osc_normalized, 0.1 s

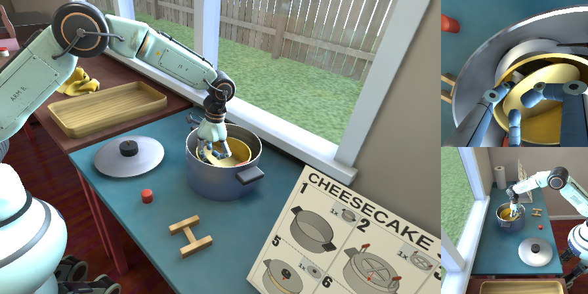R 398 -380 106, -9 6 -99, 84 -52 -11, 13, tips 0 -6 150, 17 10 108, -17 10 108. Base. Camera -197 -688 646, 74 33 -59, 45 -89 6

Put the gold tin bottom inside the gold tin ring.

[-0.009, 0.005, 0.019, 0.027, 0.037, -0.001, 0.78, 0.000, 0.008, -0.007, 0.000, 0.000, 0.000, 0.000, 0.000, 0.000, 0.000, 0.000, 0.000]
